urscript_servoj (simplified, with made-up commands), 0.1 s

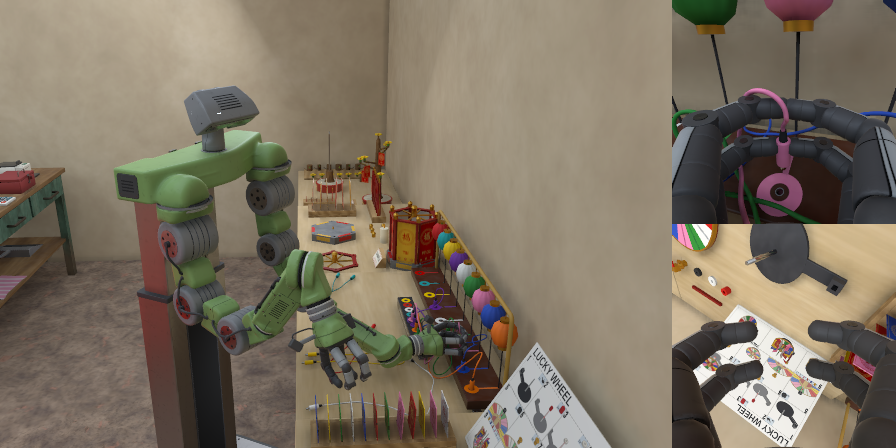R joints 17 9 63 71 122 145 -36, 599 -357 295, 50 -15 -85, -65 59 -48, 37, tips 19 -27 130, 18 26 131, -18 27 130, -18 -26 130. L joints -10 8 22 48 62 65 -4, 684 292 84, 73 69 3, 69 -73 -4, 0, tips 18 6 129, 18 -3 130, -18 -11 128, -18 11 128. Torso joints 649. Base. Camera 1005 -1302 1019, -40 85 -34, 91 42 0
right: servoj([0.2984, 0.1524, 1.0947, 1.2464, 2.1306, 2.5347, -0.6324])
right: rq_move(179)
right: set_thumb([0.019, -0.027, 0.130])
right: set_index([0.018, 0.026, 0.131])
right: set_middle([-0.018, 0.027, 0.130])
right: set_ring([-0.018, -0.026, 0.130])
left: servoj([-0.1824, 0.1348, 0.3791, 0.8391, 1.0744, 1.1291, -0.0628])
left: rq_move(255)
left: set_thumb([0.018, 0.006, 0.129])
left: set_index([0.018, -0.003, 0.130])
left: set_middle([-0.018, -0.011, 0.128])
left: set_ring([-0.018, 0.011, 0.128])
set_torso([0.649])
set_base([0.000, 0.000, 0.0000])

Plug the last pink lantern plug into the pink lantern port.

right: set_ring([-0.018, -0.027, 0.130])
left: servoj([-0.1859, 0.1253, 0.3827, 0.8464, 1.0748, 1.1331, -0.0656])
left: set_thumb([0.019, -0.015, 0.111])
left: set_index([0.018, 0.028, 0.099])
left: set_middle([-0.018, 0.021, 0.102])
left: set_ring([-0.018, -0.020, 0.102])
set_base([0.000, 0.000, 0.0001])
